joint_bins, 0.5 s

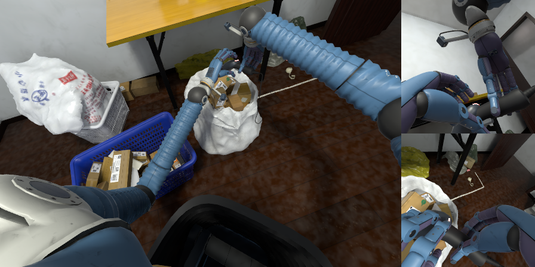R joints 88 3 -74 75 47 -91 93, 835 225 655, -18 25 -95, 89 -36 -26, 30, tips 15 22 145, 23 66 142, 6 66 142, -10 66 138. L joints 22 17 -2 110 28 -12 11, 831 272 660, 85 -36 -38, -46 -18 -87, 68, tips 15 0 143, 23 -83 142, 6 -83 142, -10 -83 137. Torso joints 148. Camera 179 41 1161, 44 34 -83, 45 -88 -12

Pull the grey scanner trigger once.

128 128 128 128 128 128 128 32 128 128 128 128 128 128 128 128 128 128 128 128 133 126 125 121 127 129 128 99 128 119 129 128 136 128 128 137 128 128 137 128 128
